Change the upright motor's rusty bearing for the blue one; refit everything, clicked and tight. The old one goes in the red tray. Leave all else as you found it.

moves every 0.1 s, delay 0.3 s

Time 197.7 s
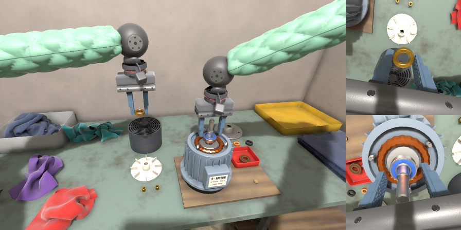C530 R530589367500600500401500485035e633476321 L470569371500600500401500486033e360524310

hold
R500503499
R500507499
R499509498
R499509498
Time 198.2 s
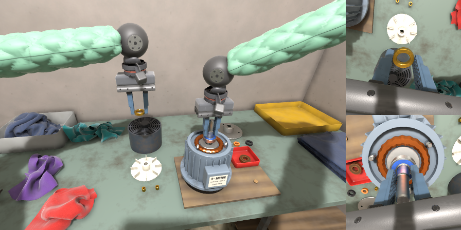C530 R530589367500600500401500485025e633476321 L470569371500600500401500486033e360524310

R499513498
R499516498
R499517498
hold
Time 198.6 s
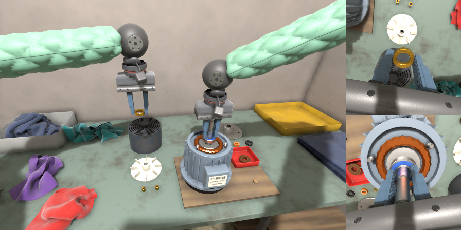C530 R530591368500600500401500485025e632476323 L470569371500600500401500486033e360524311

hold
hold
R499508498
R499501498500500500534
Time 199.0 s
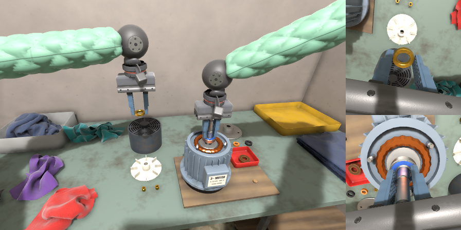C530 R530591368500600500401500485025e632477324 L470570372500600500401500486033e360525312

R499499498
hold
hold
hold
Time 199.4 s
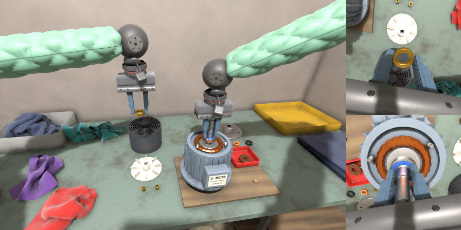C530 R530590368500600500401500485034e633476322 L470569372500600500401500486033e360524311

hold
R500496498
R500486498
R500473499
